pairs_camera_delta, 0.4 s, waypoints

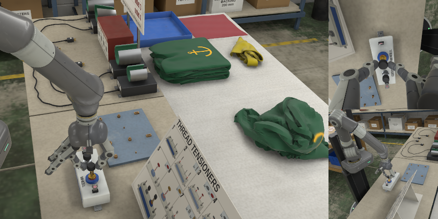R -228 169 1255, -5 81 59, -99 5 -15, 23, tips 0 -25 176, 30 123 158, 0 22 178, -30 119 162. Base. Camera 1872, 5 -81 -59

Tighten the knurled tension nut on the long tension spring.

position x=+0 y=+0 z=+0 rotation rx=-0.3 ry=+4.8 rz=+3.5 grip=-16 thumb thumb_x=+0 thumb_y=+6 thumb_z=-1 index index_x=+0 index_y=-12 index_z=+10 middle middle_x=+0 middle_y=-8 middle_z=-2 ring ring_x=+0 ring_y=-9 ring_z=+7 | base forward=+0 left=+0 turn_left=+0.0
